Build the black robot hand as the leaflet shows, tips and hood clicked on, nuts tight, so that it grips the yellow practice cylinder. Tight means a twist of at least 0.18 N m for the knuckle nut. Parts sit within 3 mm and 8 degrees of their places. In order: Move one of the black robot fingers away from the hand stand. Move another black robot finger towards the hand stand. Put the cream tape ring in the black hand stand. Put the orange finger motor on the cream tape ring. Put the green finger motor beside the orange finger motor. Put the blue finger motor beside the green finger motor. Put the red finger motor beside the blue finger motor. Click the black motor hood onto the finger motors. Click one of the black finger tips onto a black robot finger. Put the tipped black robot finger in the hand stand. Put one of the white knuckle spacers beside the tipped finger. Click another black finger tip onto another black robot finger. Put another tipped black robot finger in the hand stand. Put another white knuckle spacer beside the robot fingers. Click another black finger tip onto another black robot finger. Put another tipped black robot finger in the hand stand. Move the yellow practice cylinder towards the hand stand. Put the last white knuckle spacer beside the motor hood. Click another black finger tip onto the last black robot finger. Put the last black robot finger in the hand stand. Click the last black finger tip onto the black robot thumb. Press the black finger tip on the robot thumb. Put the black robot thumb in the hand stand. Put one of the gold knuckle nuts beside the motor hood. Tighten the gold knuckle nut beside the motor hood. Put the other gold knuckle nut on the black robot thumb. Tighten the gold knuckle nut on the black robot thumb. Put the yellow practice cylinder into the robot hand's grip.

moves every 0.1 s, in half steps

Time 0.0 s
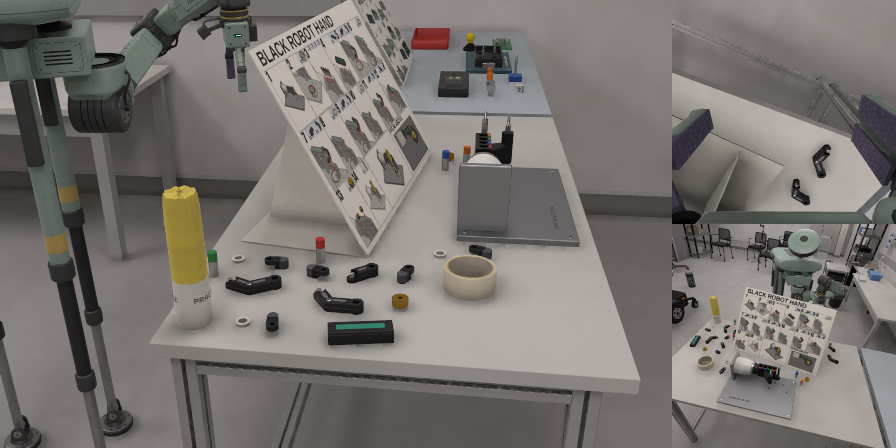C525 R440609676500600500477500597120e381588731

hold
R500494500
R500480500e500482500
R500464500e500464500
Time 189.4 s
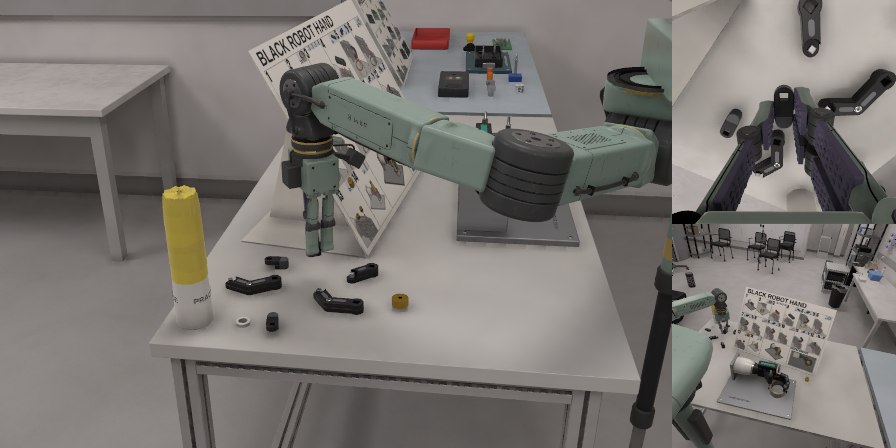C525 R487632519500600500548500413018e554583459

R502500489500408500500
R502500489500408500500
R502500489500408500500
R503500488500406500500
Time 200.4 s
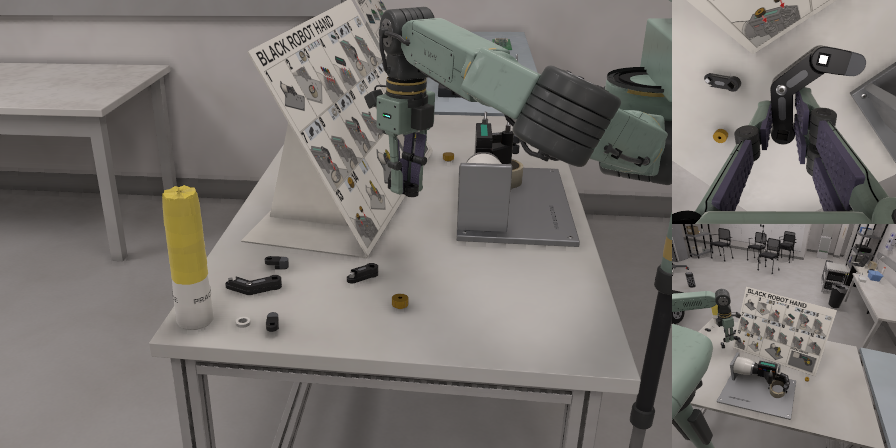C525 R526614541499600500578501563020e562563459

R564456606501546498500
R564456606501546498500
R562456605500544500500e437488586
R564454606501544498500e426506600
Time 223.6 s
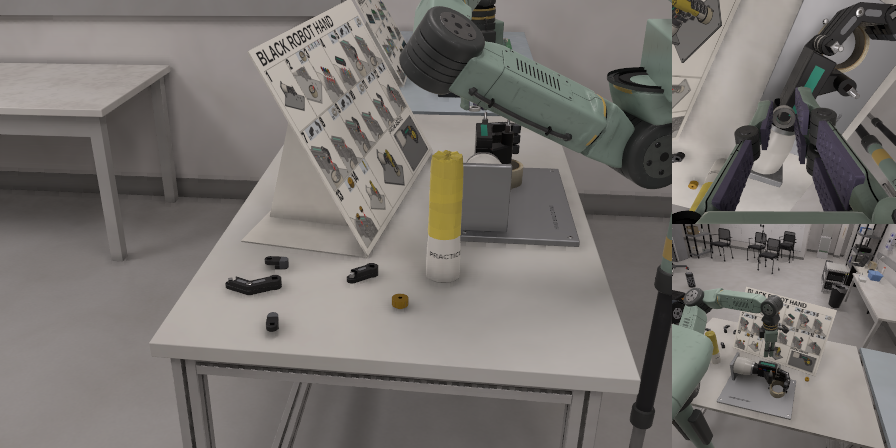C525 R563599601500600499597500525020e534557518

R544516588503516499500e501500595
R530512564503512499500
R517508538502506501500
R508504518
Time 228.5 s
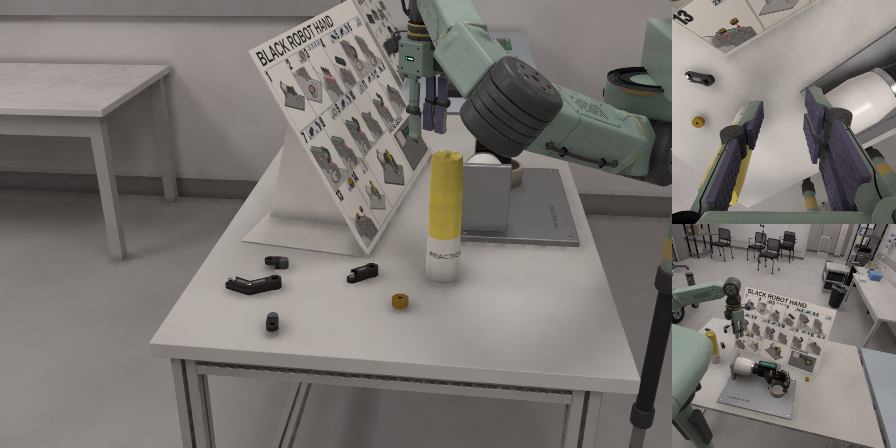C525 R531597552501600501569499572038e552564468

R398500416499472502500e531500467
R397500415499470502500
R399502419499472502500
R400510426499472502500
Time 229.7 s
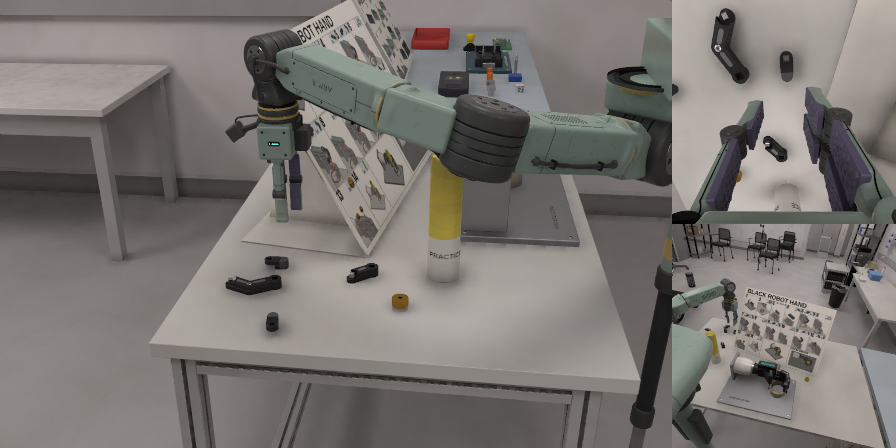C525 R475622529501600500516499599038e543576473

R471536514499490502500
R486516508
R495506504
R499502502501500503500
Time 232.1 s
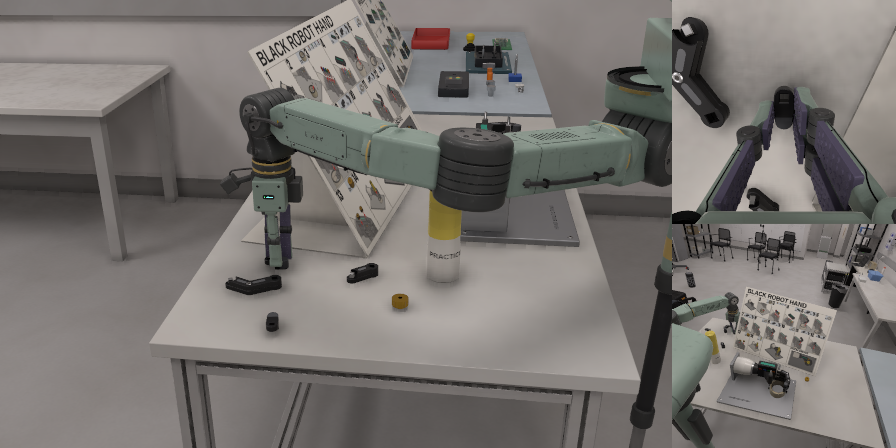C525 R470644531500600500510500600018e541586474

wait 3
R500490500
R500480500
R498466499500494500500e497492505
R495458497500488500500
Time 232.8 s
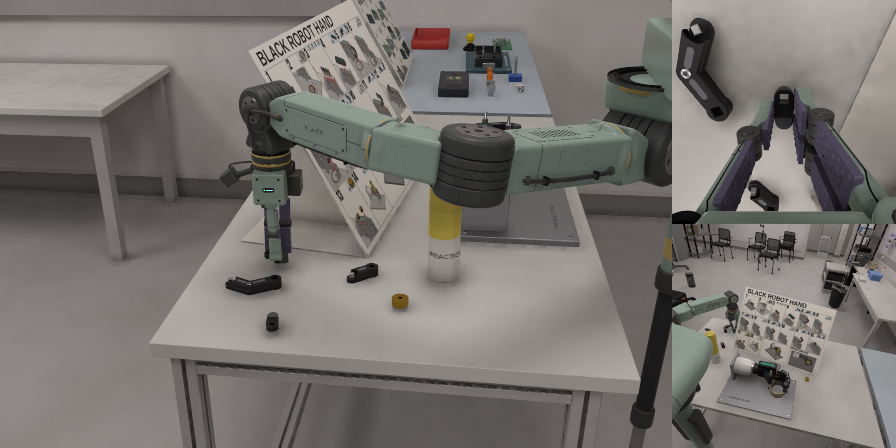C525 R470640530500600500508500600018e541585474

R490458494500474500500
R483464490500456500500
R476478486500436500500
R471492483500420500500
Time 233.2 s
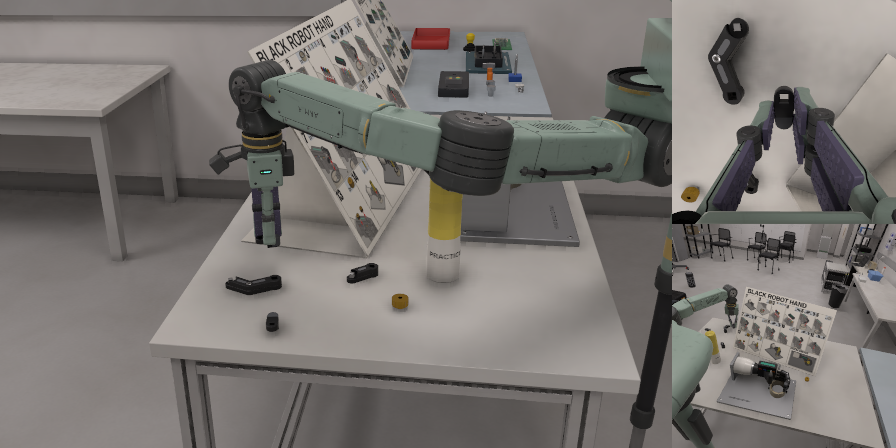C525 R467633528500600500476500597018e540581476

R469504482500414500500
R468508479500412500500
R468508479499412502500
R467510481499410502500
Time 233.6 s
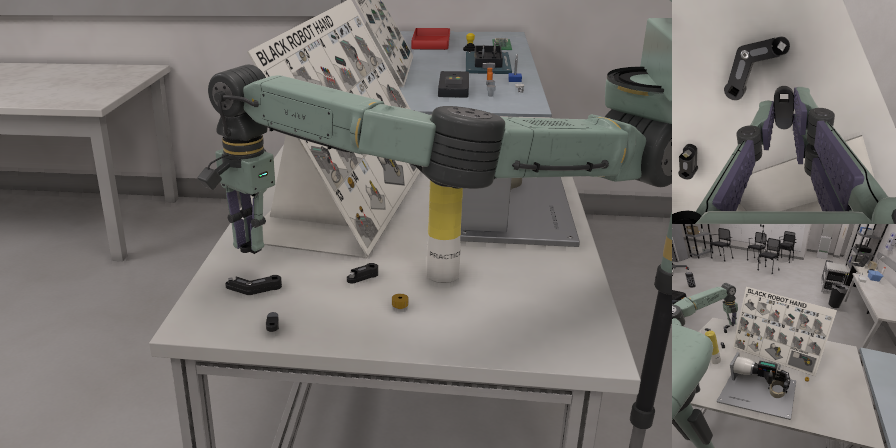C525 R460634524500600500422500562018e538580480

R469510482499412502500
R471510483500414500500
R473508482500420500500
R476508486499436502500
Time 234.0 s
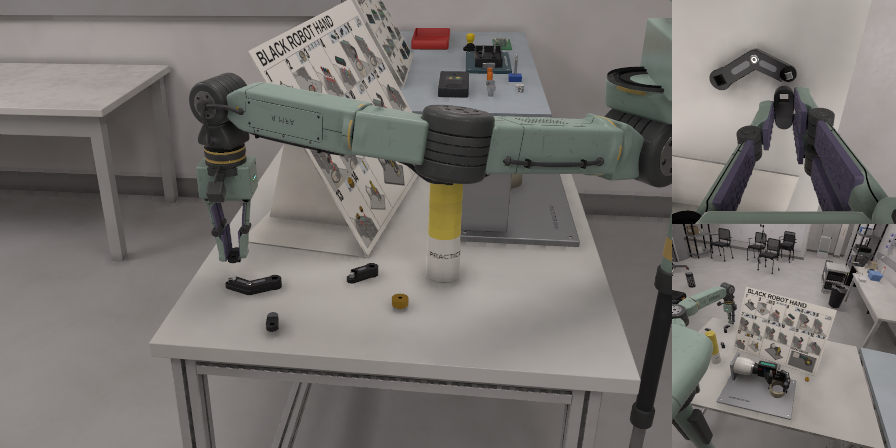C525 R453636520500600500400500503018e536581484

R484506488499454502500
R490502494500470500500
R495500497
hold
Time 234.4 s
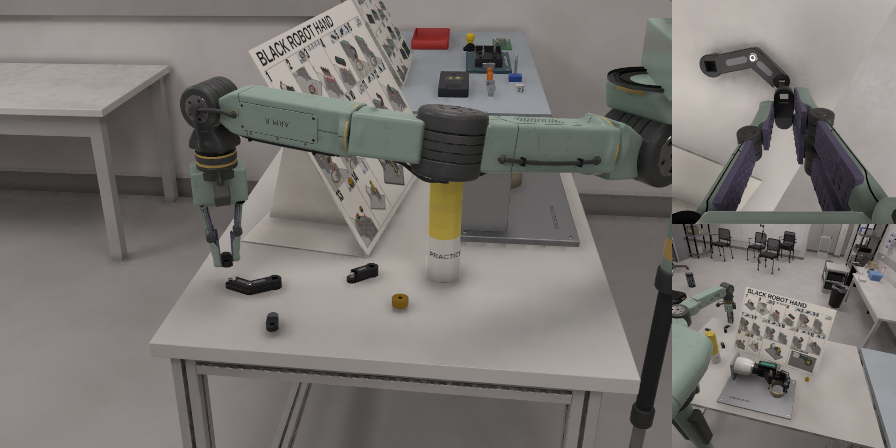C525 R451637519500600500402500479018e535581486

R500500500499500502500
hold
hold
R501504498
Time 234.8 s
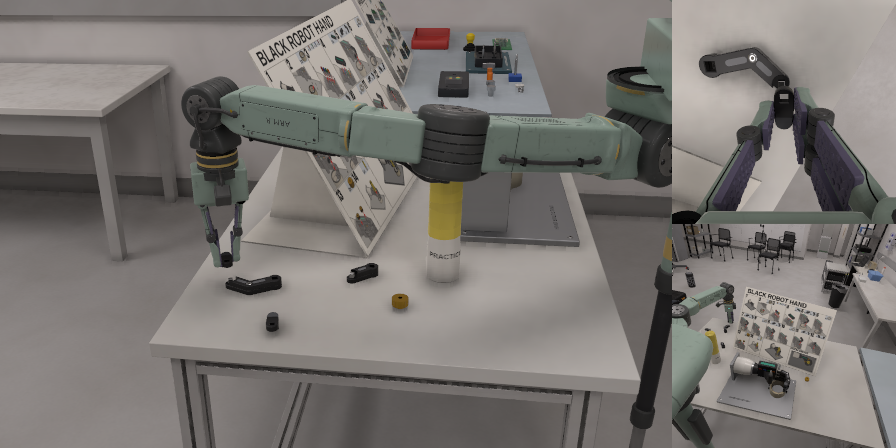C525 R451637518500600499402499479018e535581485

R503510499503500499500
R504518498503498499500
R504524498
R502526497
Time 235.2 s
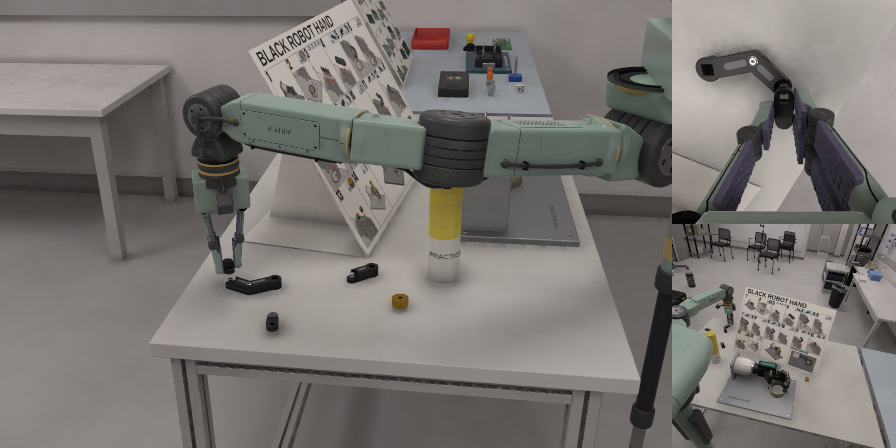C525 R451640518500600501402500478018e535583484

R501524498
R500522500
R500520500
R500520500
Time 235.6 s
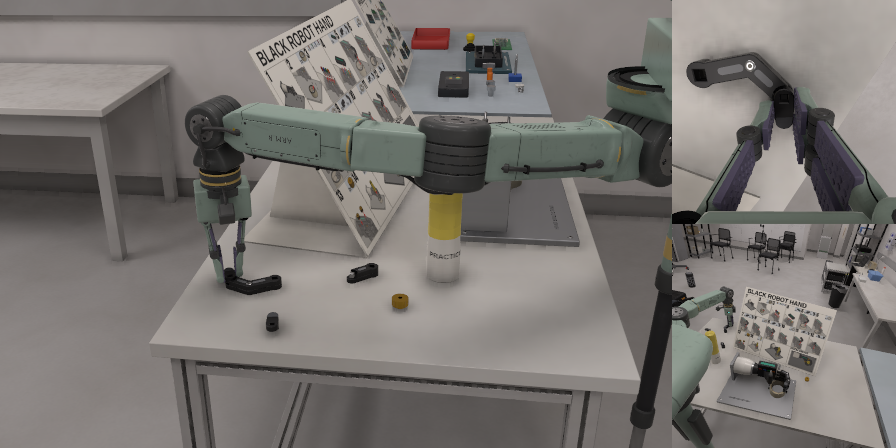C525 R451644518499600500402500478018e535585483

R500518500
R500516500
hold
hold
R500506500
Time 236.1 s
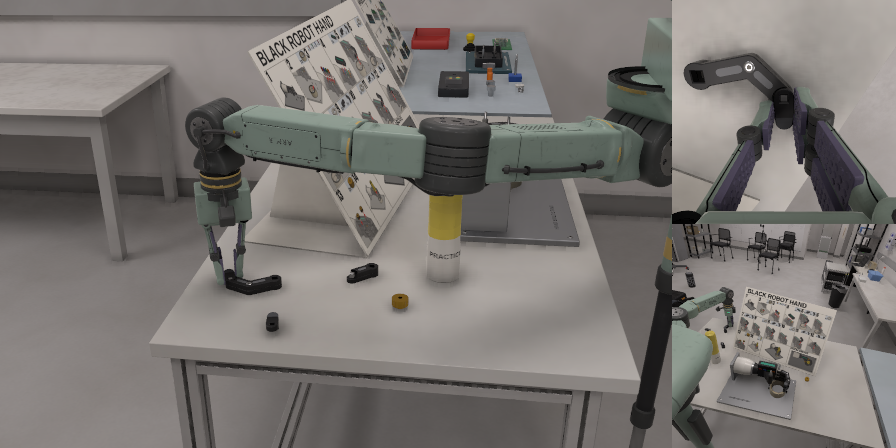C525 R451645518499600501402500478017e535585483

R500498500
R500488500
R500482500
R500484500
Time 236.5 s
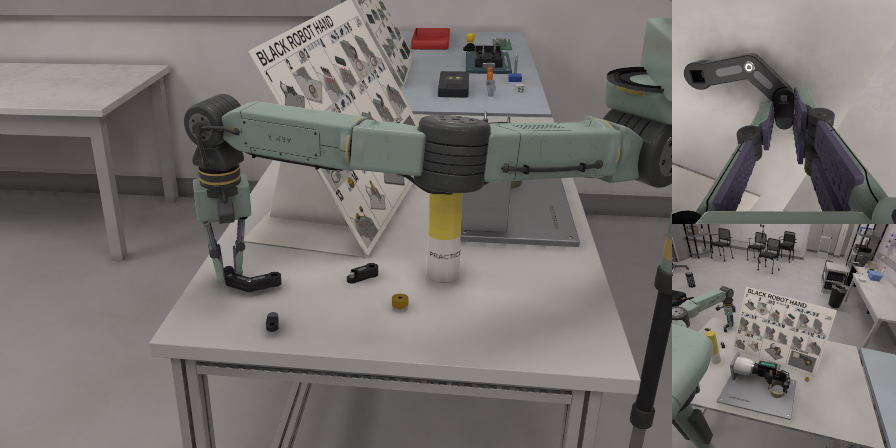C525 R451643518500600501402500478017e535584483

hold
hold
hold
R500506500
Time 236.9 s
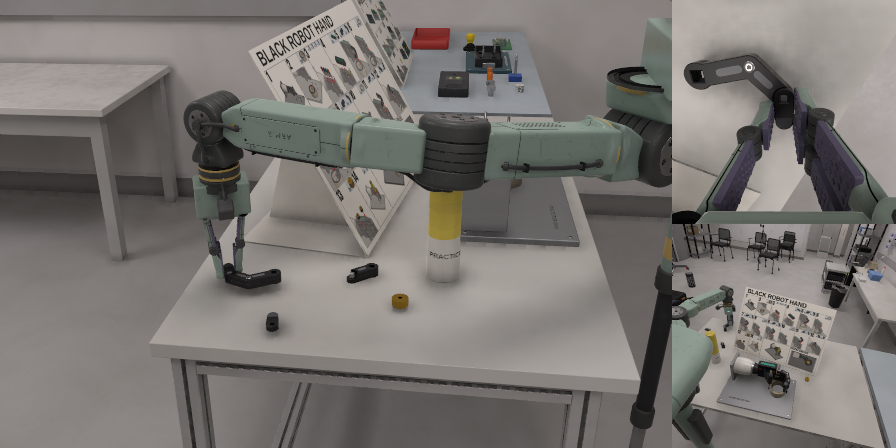C525 R451642518500600501402500478017e535583484

R500512500
R500514500
R500512500500500500514
R502506501500500500511
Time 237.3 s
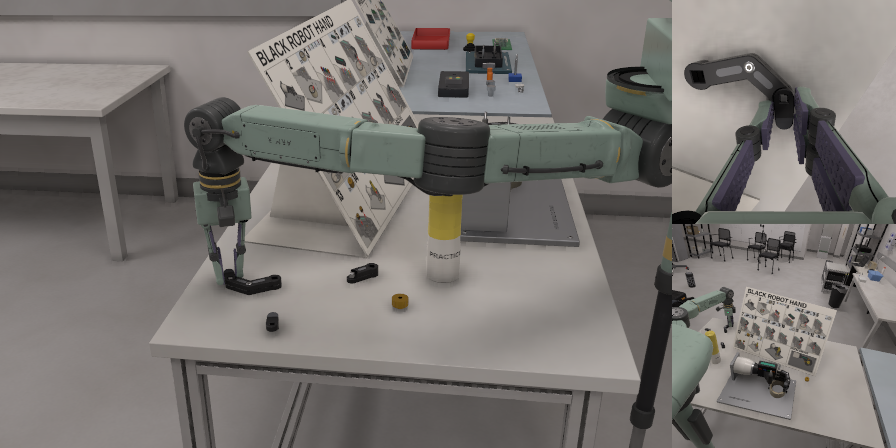C525 R451645518500600501402500478022e535585483

hold
hold
hold
hold
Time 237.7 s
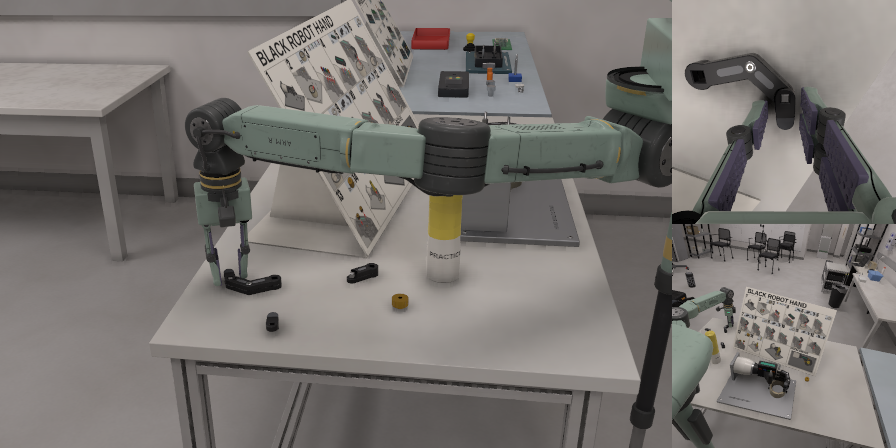C525 R452645518500600501402500478030e535585483

hold
hold
R500490500
R500478500500502500500
R503464499500508500500
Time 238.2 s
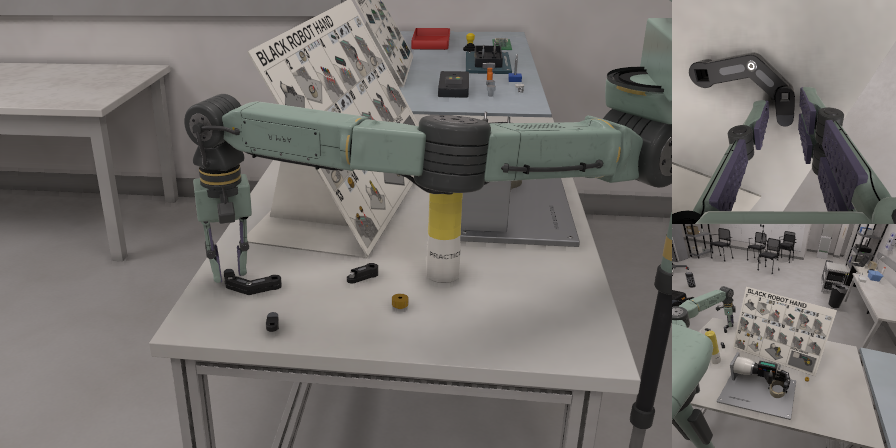C525 R452642518500600501402500479029e535584483

R506460497500520500512
R513464494500540500500
R521474491500562500500
R528488488500580500500
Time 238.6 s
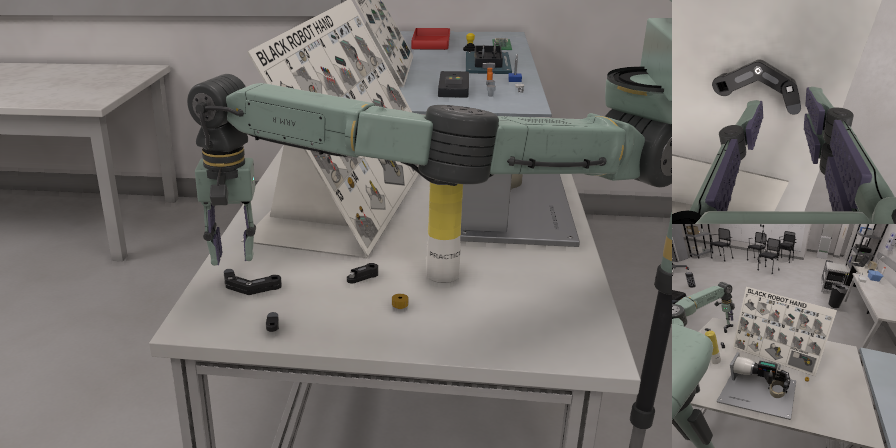C525 R454635517500600501400500500039e537580481

R531500486500590500500
R533504487500594500500
R533506487498594499500
R530504487498584499500e516512472
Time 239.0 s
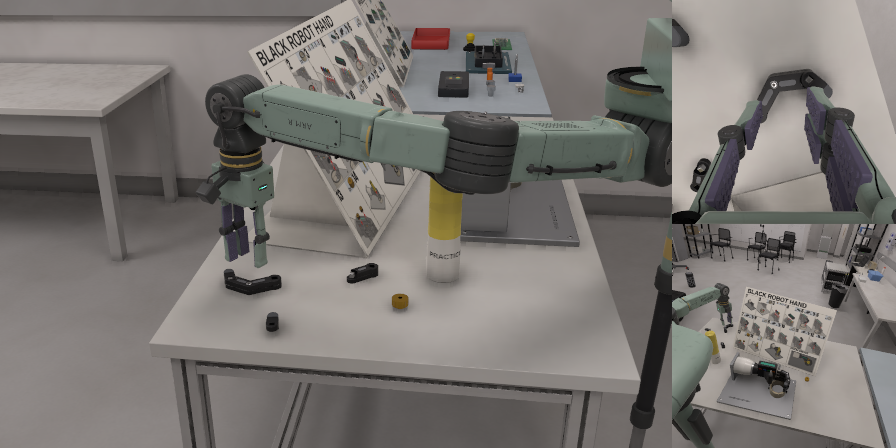C525 R461635514500600500428500569041e542580473

R527504490501576498500
R518502492501554498500
R510502494500534500500
R504502498500516500500
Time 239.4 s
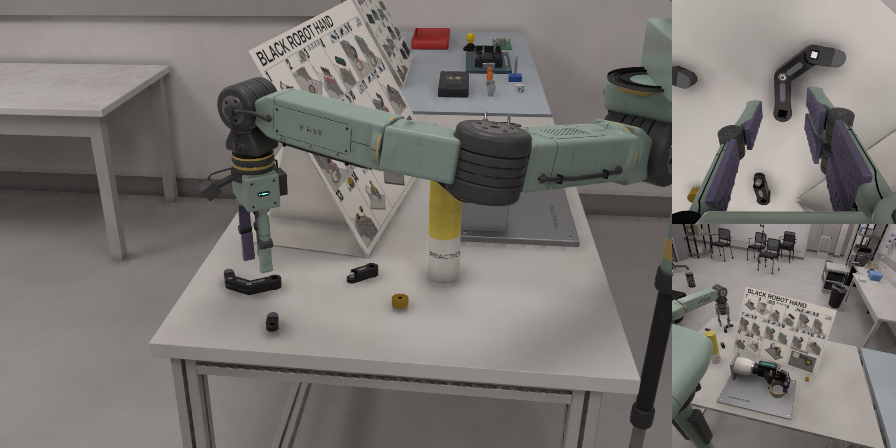C525 R466636512500600500463500593041e545582469

R501500498
hold
hold
R500512500
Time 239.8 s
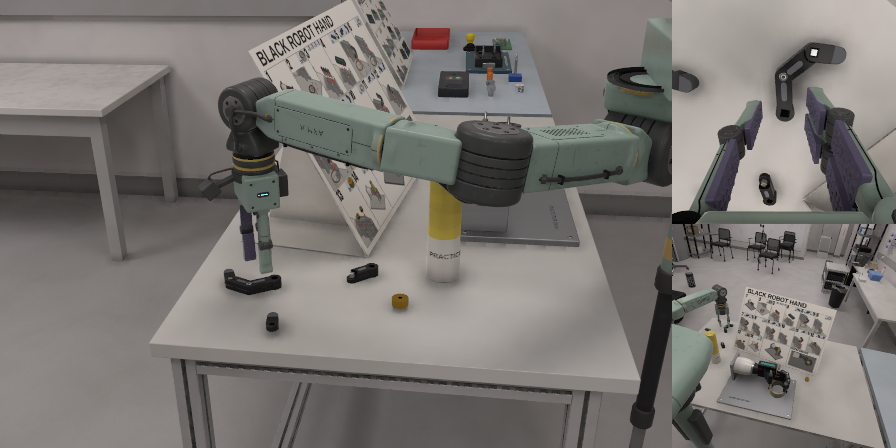C525 R466636512500600500465500594041e545582469

R502524501
R502538501
R499542502
R500536500
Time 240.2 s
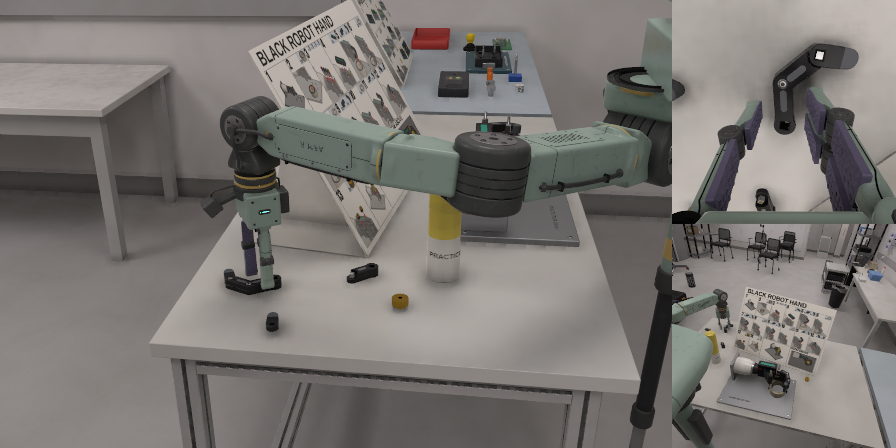C525 R466644512500600500465500594041e545586468

R500526500
R500514500
hold
hold
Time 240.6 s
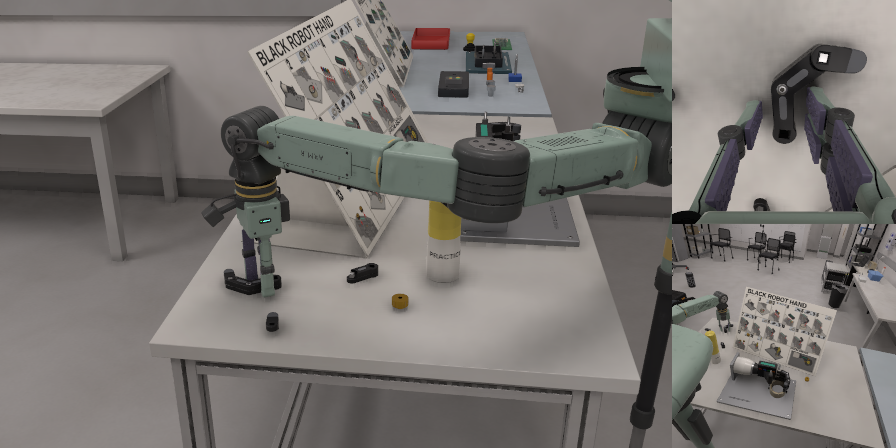C525 R466646512500600500465500594041e545588468

R500498500500500500460
hold
hold
hold
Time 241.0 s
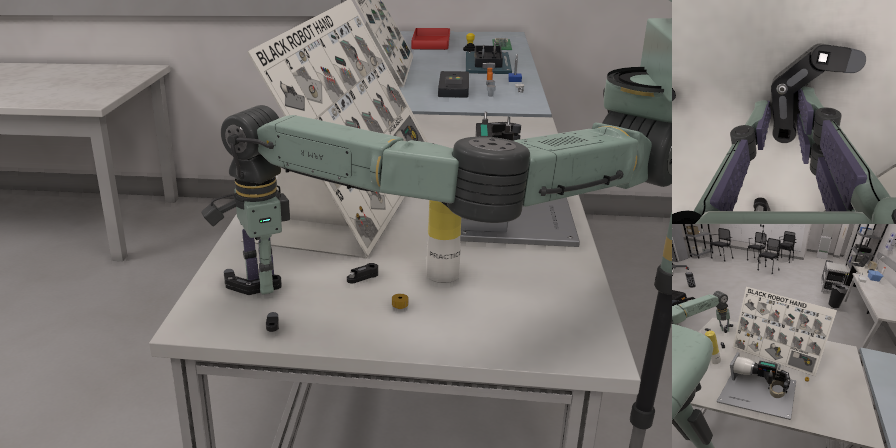C525 R466646512500600500465500594021e545587468

hold
hold
hold
hold
R500492500
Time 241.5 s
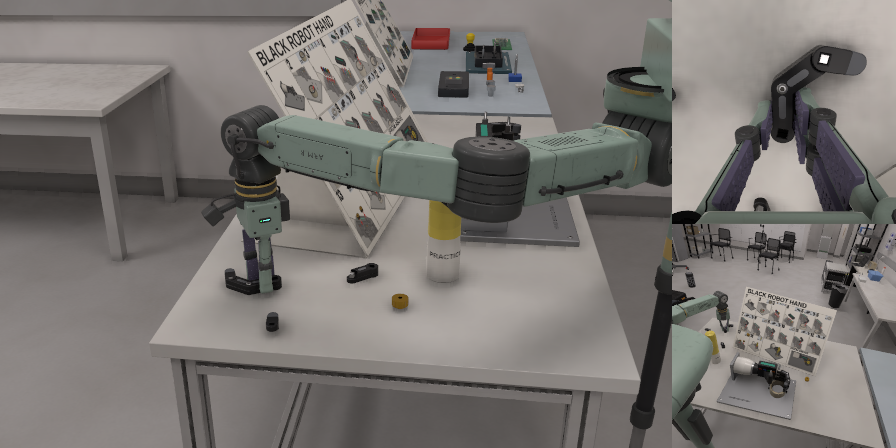C525 R466646512500600500465500594020e545587468

R500480500
R503460499500502500500
R507442500500506500500
R515422502500514500500
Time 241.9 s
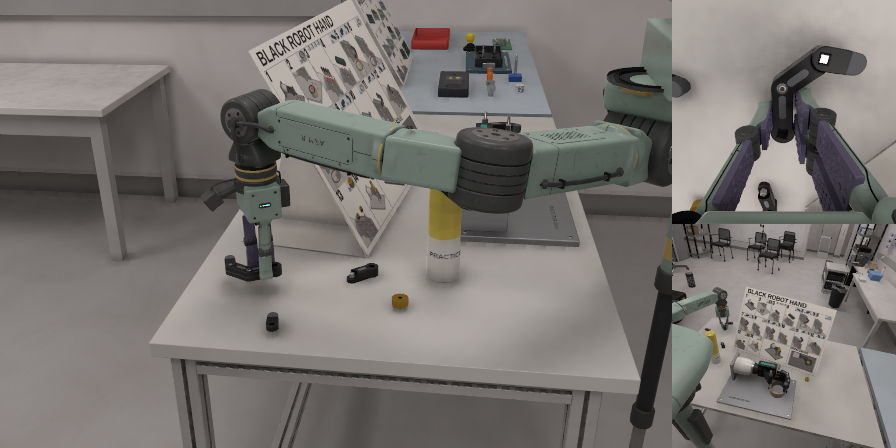C525 R467638512500600500467500594020e545583468

R528408504500524500500
R538396506500532500500
R547388506500540500500
R552392509499544497500
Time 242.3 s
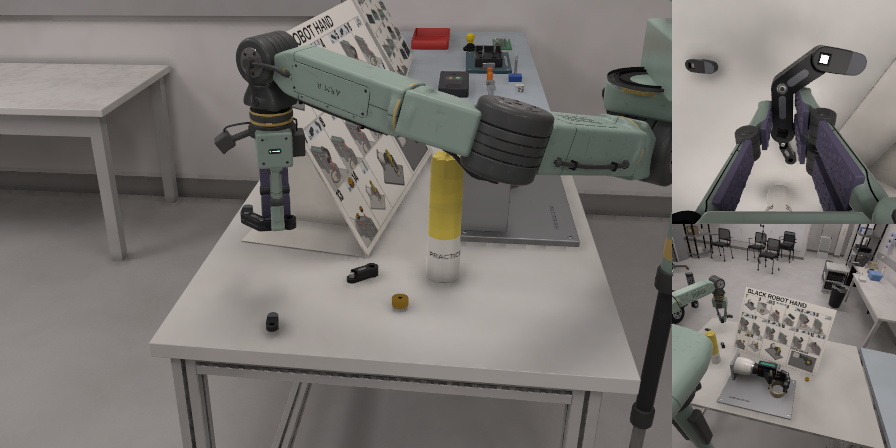C525 R474616513499600500489500599020e550573466

R555396513499546497500
R561416526501546498500
R569432540500548500500
R576458560498548499500e508488498
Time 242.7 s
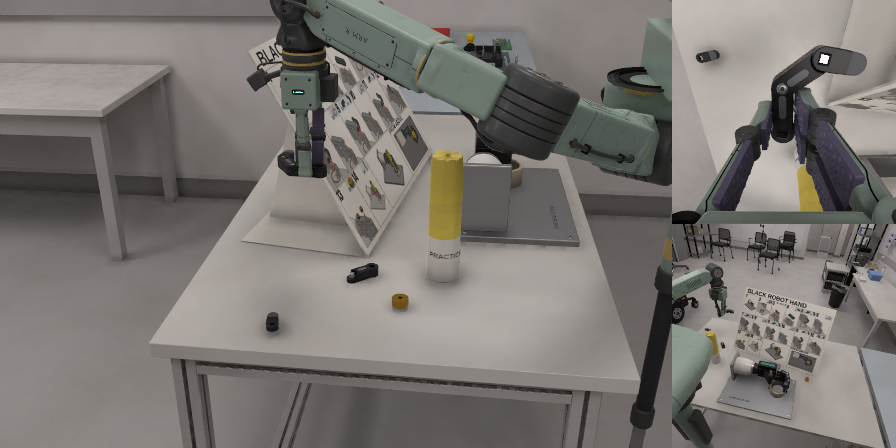C525 R487597519499600500524500597020e555564465

R582478575499548497500
R587494585502548497500
R589500586501546498500
R590502589501546498500
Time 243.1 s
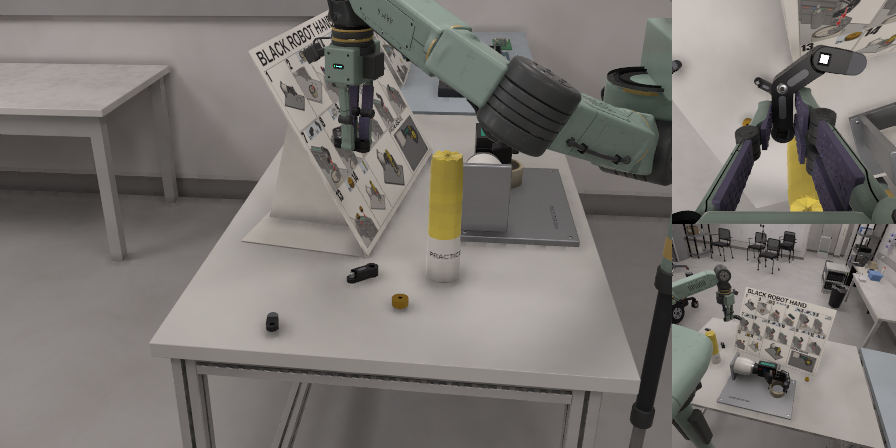C525 R503594534499600500552501585020e554563466

R592502592501548498500
R590502589501546498500
R588500588501546498500
R589500590502548497500
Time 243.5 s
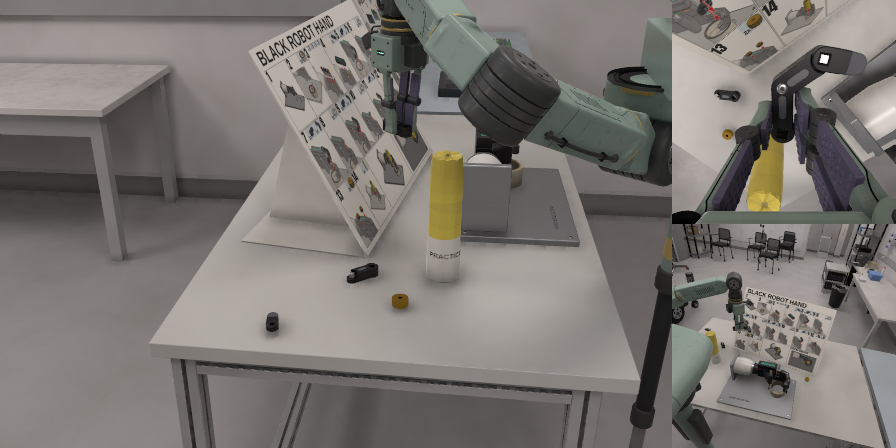C525 R525594555499600499581501559020e549562473

R590502591502548497500
R590502589501546498500
R590500591501546498500
R590500591501546498500
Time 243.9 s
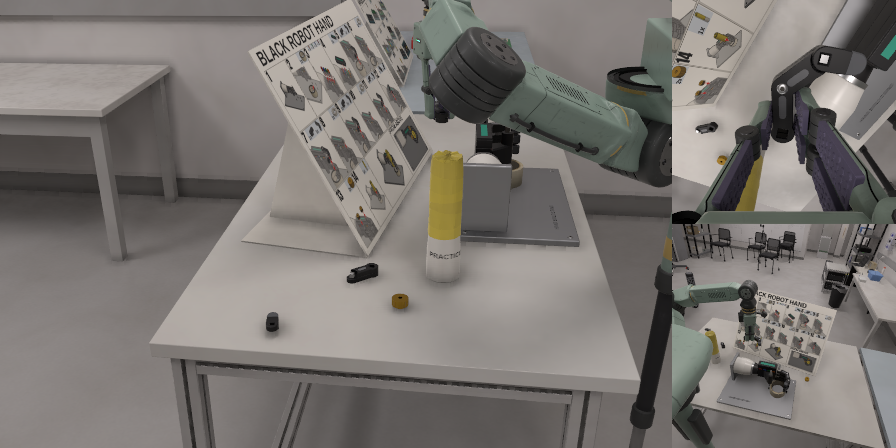C525 R544594574500600499596501527020e542558488

R590502591501548498500
R589502590501548498500e473492607
R583504592501546498500
R570512598503546499500
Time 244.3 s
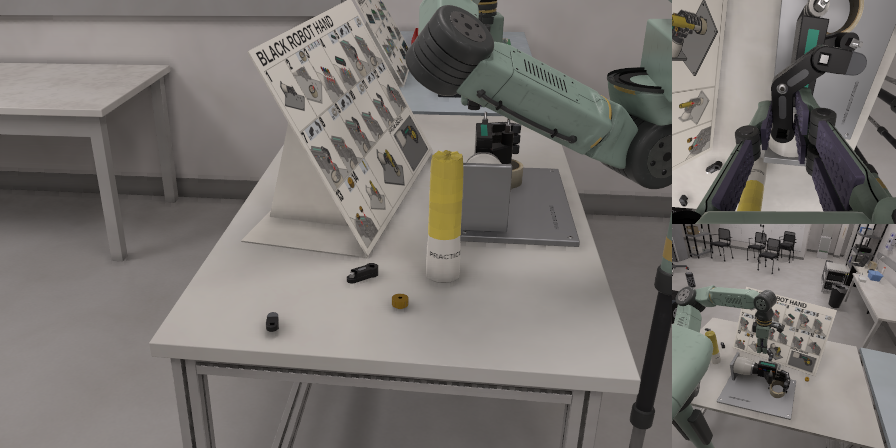C525 R563595594500600499600500492020e536555511

R557522602503546499500
R538528594501540498500
R525528581503534499500
R513522561503524499500
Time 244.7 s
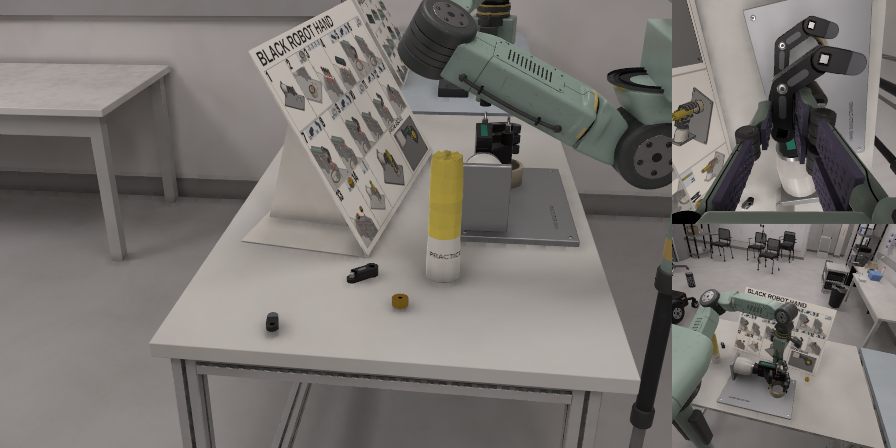C525 R572599612500600499594500465020e535557534

R506514538503514499500
R501508519503508499500
hold
hold
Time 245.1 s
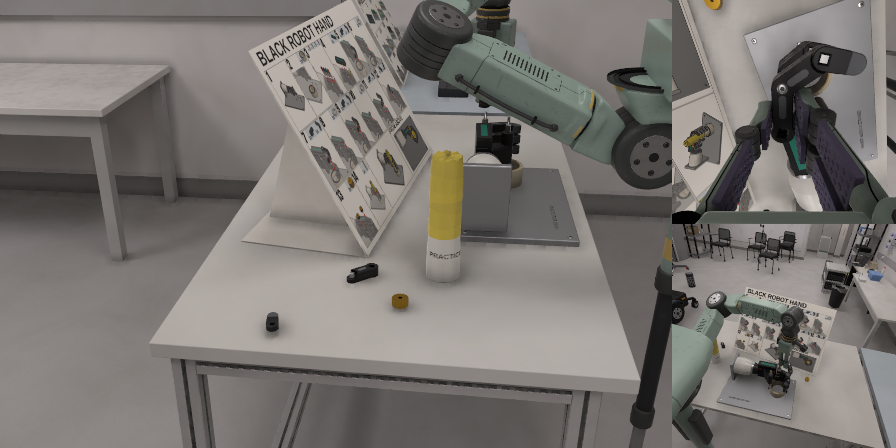C525 R573602619500600500590500456020e535558538

hold
R502506501500496500500
R503512499499494502500
R504522498499494502500
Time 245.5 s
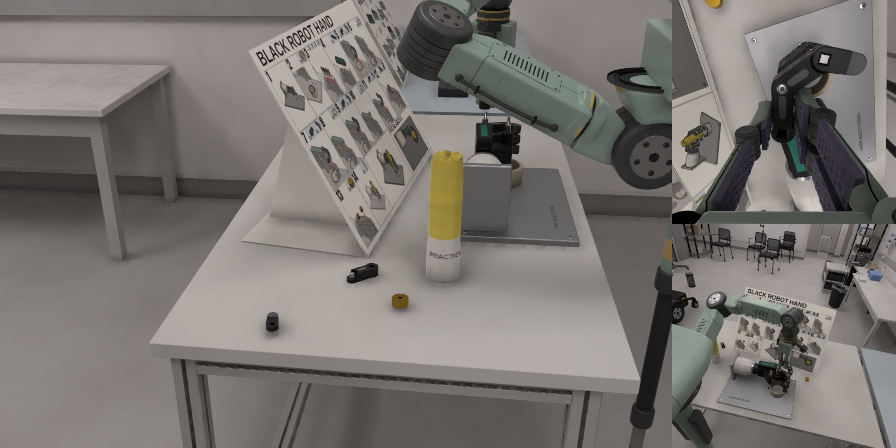C525 R573603619500600500591500458020e535558538

R504532498500496500500
R501536498
R499532497
R500524500
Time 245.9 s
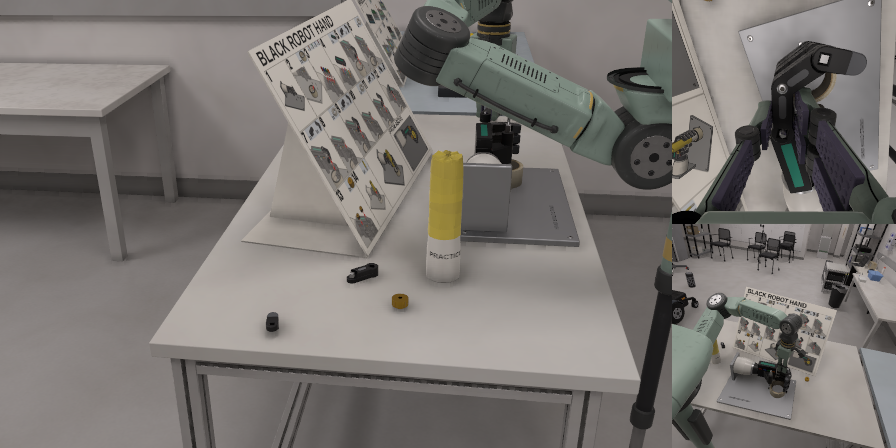C525 R574610618500600500591500460020e534561538

R500516500
hold
hold
hold
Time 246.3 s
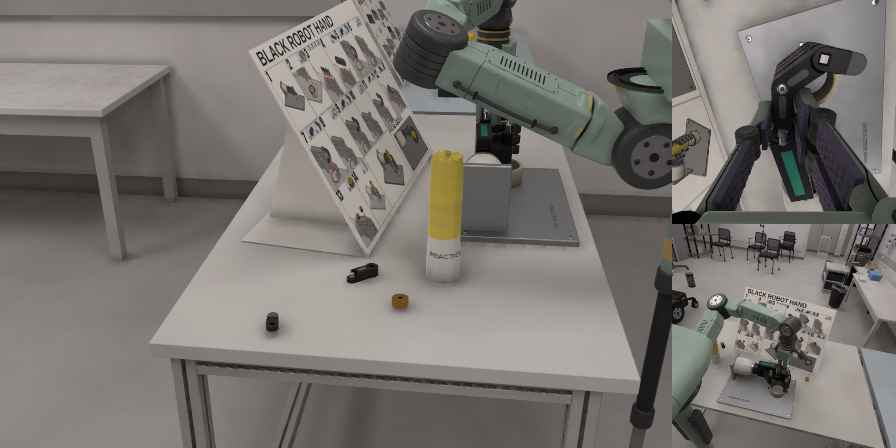C525 R573612618500600500591500460020e533562538

R500500500500500500514
R500500500500500500510
hold
hold
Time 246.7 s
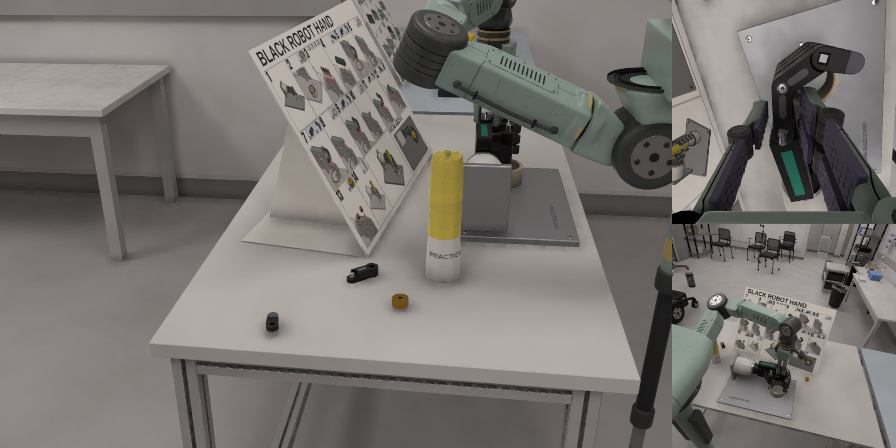C525 R573612618500600500591500460030e533562538

hold
hold
R500492500
R500480500500498500500
R498464496500496500500
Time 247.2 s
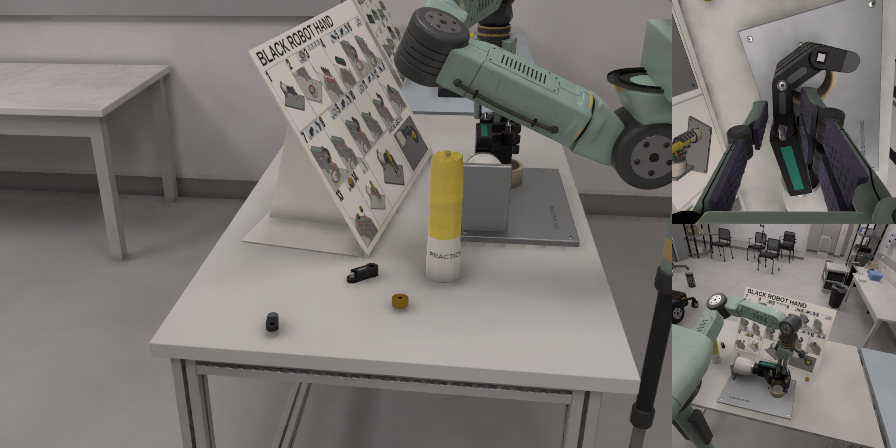C525 R574609618500600500592500460030e534561538

R492454491500492500508
R480454475500480500500
R466462455500466500500
R448474433500450500500e499490418
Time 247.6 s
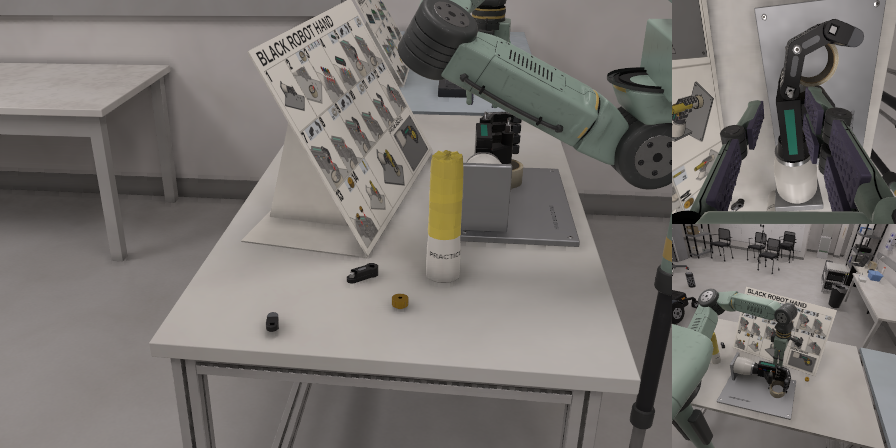C525 R568600611500600500598501479038e535556530

R433488415500436500500e489518403
R428498405500428500500e493526392
R425502401498424499500e510512383
R425506401498424499500e524502382
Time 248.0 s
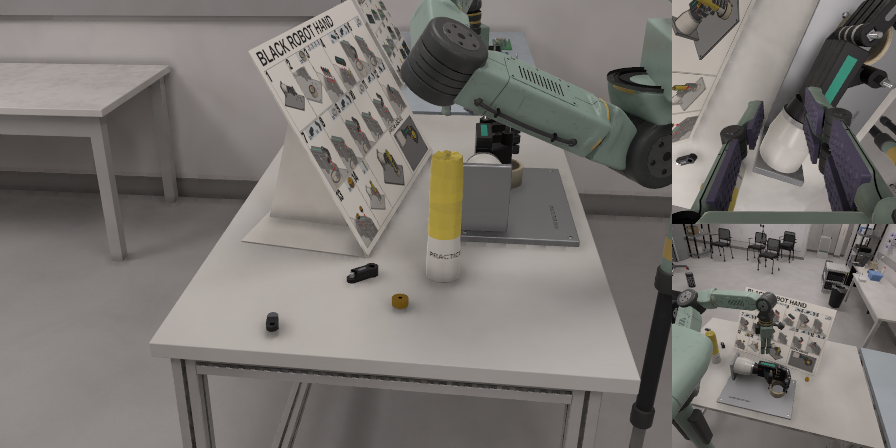C525 R552600590500600501595500533038e535559507

R424512400497422501500
R425518401497426501500
R424522403500424500500
R425526401500424500500
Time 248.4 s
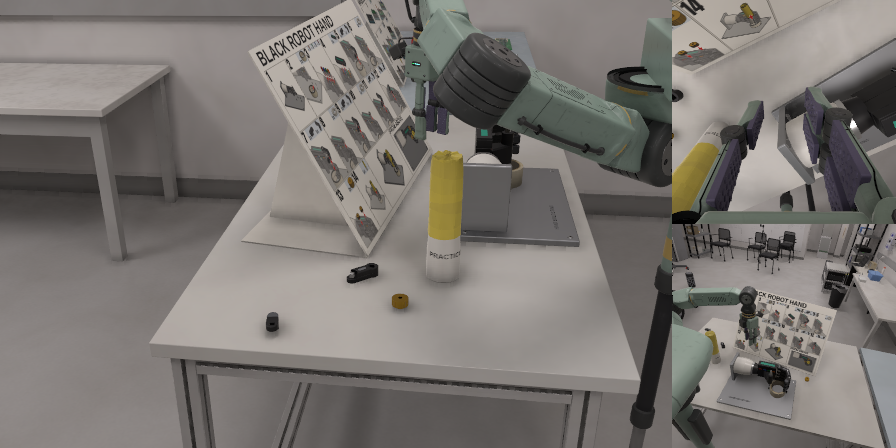C525 R536604569500600501562499579038e543560483

R427528402497424501500
R424528403499424502500
R424528403499424502500
R426526404500426500500e542508451
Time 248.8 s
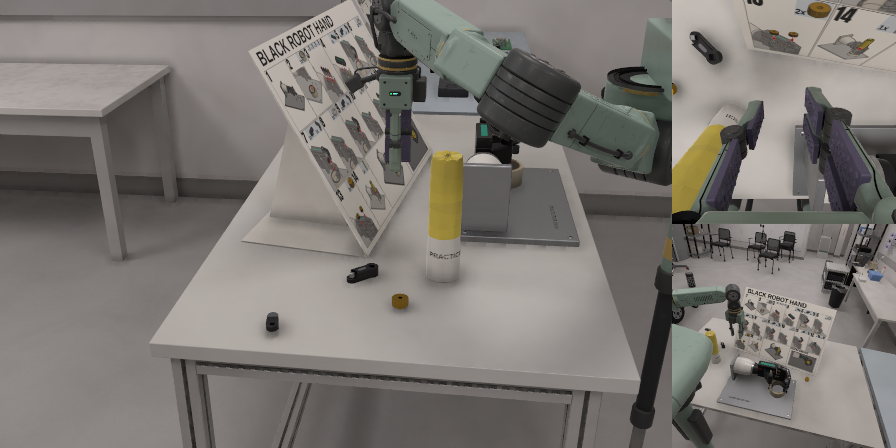C525 R520610548500600500509500600038e555561467

R426526404500424500500e538508458
R424528403499424502500e534506464
R426528404499426502500
R424528403499424502500
